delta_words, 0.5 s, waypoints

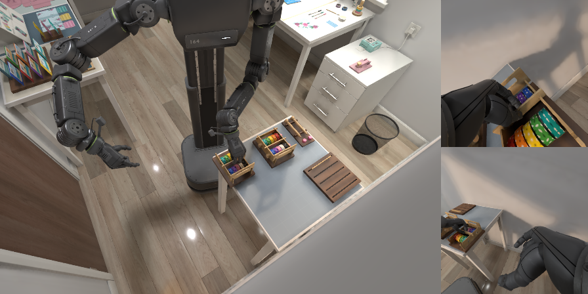R -307 734 426, 45 77 45, 53 18 -83, 39, tips 12 4 104, 12 74 105, 5 37 62, -8 34 56, -18 33 50. L 69 915 515, 0 100 -7, -47 6 88, 0, tips 12 -34 104, 18 -46 105, 4 -46 104, -8 -34 56, -18 -33 50. Base. Camera 986, 1 84 54, 100 -1 0

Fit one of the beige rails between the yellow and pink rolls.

R open 1t500500500i500500500m500500500r500500499l500500500 L down 7 tipaway 1t500488496i499506498m500505498l500500500 B500500500
